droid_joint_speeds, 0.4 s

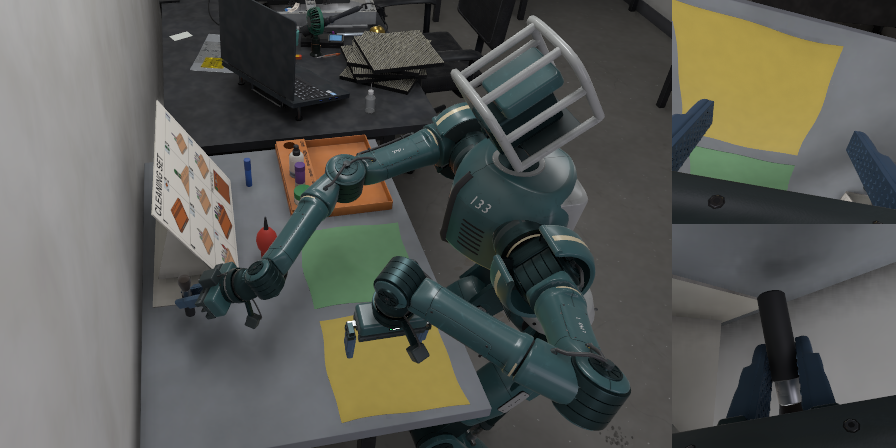R joints 88 -13 -105 39 -141 73 92, 709 4 72, 78 -37 -51, 42 91 -1, 20. L joints 141 69 -120 116 -59 91 -45, 361 278 185, 0 -20 -98, 100 1 0, 110. Torso joints 267. Base. Camera 593 963 1107, -15 -73 -67, -98 19 2

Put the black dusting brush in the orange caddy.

[0.34, 0.66, 0.09, 1.35, 0.01, 0.16, 0.05, 0.85, 0.00, 0.00, 0.00, 0.00, 0.00, 0.00, 0.00, 0.00, 0.000, 0.000, 0.000, 0.000]
